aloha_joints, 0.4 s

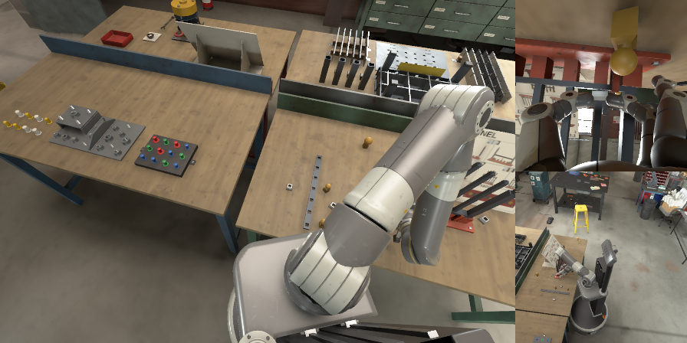R joints 50 64 -33 131 -13 -105 -45, 301 -444 74, 77 -39 -51, 43 90 -4, 19, tips 0 -24 158, 30 95 177, 0 18 161, -30 95 177. Torso joints 794. Base. Head -10 58. Camera 8 144 889, 52 -9 -85, -17 -98 0
[0.875, 1.115, -0.567, 2.288, -0.232, -1.830, -0.791, 0.12, 0.000, -0.024, 0.158, 0.030, 0.095, 0.177, 0.000, 0.018, 0.161, -0.030, 0.095, 0.177, 0.794, 0.000, 0.000, 0.000, -0.176, 1.014]

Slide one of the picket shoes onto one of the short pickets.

[0.877, 1.118, -0.567, 2.287, -0.232, -1.830, -0.792, 0.17, 0.000, -0.028, 0.158, 0.030, 0.094, 0.177, 0.000, 0.022, 0.161, -0.030, 0.095, 0.176, 0.794, 0.000, 0.000, 0.000, -0.176, 1.014]
